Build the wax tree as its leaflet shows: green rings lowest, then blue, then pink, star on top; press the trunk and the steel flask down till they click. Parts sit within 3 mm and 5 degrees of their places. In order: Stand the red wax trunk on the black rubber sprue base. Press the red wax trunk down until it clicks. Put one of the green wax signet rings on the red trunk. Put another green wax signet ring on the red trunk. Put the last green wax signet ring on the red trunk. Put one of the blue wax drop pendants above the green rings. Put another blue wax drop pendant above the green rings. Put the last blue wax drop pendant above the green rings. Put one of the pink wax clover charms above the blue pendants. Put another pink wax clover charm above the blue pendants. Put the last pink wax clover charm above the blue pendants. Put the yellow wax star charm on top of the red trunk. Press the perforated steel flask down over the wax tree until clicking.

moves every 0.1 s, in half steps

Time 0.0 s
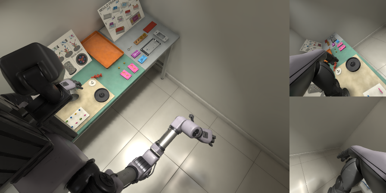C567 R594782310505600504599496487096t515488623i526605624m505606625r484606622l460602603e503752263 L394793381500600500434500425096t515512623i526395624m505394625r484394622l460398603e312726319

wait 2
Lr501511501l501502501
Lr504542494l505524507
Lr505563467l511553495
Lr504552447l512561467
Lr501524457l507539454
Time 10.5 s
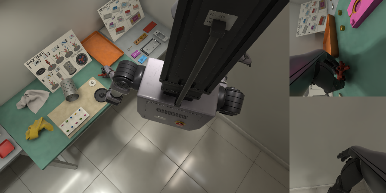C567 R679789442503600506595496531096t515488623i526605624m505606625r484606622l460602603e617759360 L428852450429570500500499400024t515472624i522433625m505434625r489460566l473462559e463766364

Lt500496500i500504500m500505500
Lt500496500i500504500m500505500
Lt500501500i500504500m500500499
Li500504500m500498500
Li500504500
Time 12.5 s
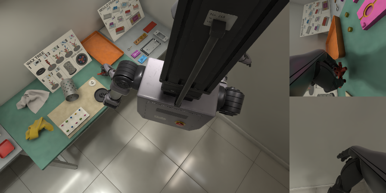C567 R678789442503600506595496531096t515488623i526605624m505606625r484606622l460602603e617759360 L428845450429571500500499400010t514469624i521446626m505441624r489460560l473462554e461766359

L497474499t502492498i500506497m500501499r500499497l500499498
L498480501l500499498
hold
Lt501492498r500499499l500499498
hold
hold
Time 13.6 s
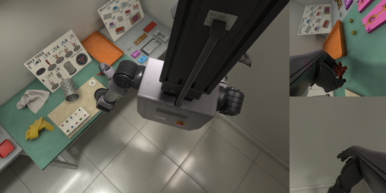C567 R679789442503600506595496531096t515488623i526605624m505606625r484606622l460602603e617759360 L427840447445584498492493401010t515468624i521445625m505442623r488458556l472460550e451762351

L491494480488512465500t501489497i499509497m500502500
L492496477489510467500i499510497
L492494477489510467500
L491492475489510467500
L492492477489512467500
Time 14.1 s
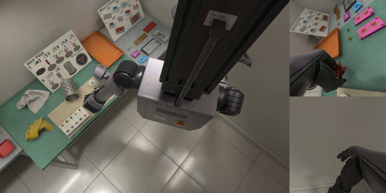C567 R679789442503600506595496531096t515488623i526605624m505606625r484606622l460602603e617759360 L426839441471596494479487403008t514468624i521445626m505444623r488457556l472460550e435753348

L494492476489510467500
L494490476488510470500
L494488476489510472500
L495490473489508472500
L496490472489508472500
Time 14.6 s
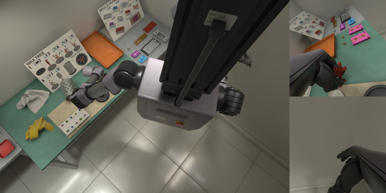C567 R679789442503600506595496531096t515488623i526605624m505606625r484606622l460602603e617759360 L425837434496599487466486407008t514468624i521445626m505444623r488457556l472460550e422741351

L497490470489508472500
L498490467490506473500
L498492462490506473500
L499494460492506473500
L498496455493506470500
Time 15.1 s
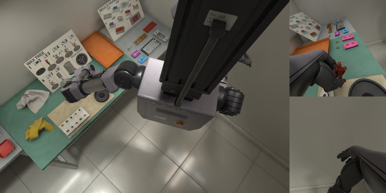C567 R678789442503600506595496531096t515488623i526605624m505606625r484606622l460602603e617759360 L426835425518596479457488411008t514468624i521445626m505444623r488457556l472460550e414731355

L499498448496504468500
L499498444499504464500
L499500439501504463500
L500504441504504461500
L499506448505502463500
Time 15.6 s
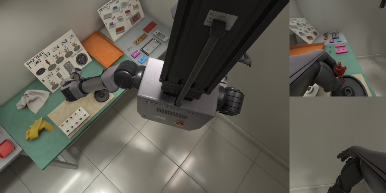C567 R678789442503600506595496531096t515488623i526605624m505606625r484606622l460602603e617759360 L427834410545587478452503413008t514468624i521445626m505444623r488457556l472460550e415732357

L500506459505500468500t503489497i499510496
L500504475503500480500
hold
hold
hold
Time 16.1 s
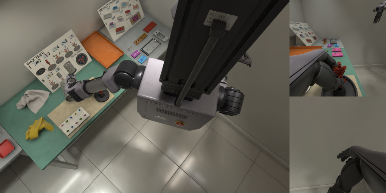C567 R679789442503600506595496531096t515488623i526605624m505606625r484606622l460602603e617759360 L428835405557580480453513413008t515468624i521445626m505444623r488457556l472460550e419738359

L500500500502504504500
L498500501506506506500
hold
L499502498504502503500
L501508497
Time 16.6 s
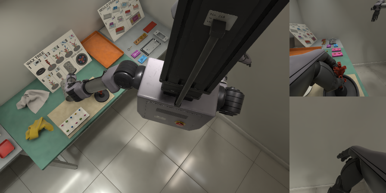C567 R678789442503600506595496531096t515488623i526605624m505606625r484606622l460602603e617759360 L427835405554582481450514415008t515468624i521445626m505444623r488457556l472460550e419737359

L500512500
L500512500
L498512501
L500512500
L503512501
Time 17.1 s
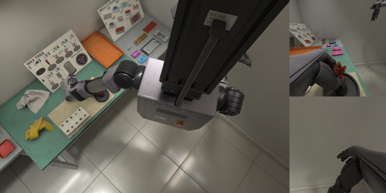C567 R678789442503600506595496531096t515488623i526605624m505606625r484606622l460602603e617759360 L427838405554582481450514415008t515468624i521445626m505444623r488457556l472460550e421740361

L500510500
L498506501
hold
hold
Lt501489497
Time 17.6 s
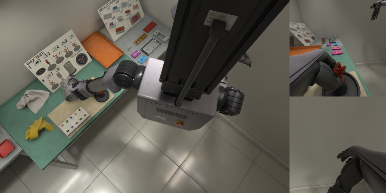C567 R678789442503600506595496531096t515488623i526605624m505606625r484606622l460602603e617759360 L427839405554582481449514415008t515468624i521445626m505444623r488457556l472460550e423741363

hold
hold
L500500500
hold
hold
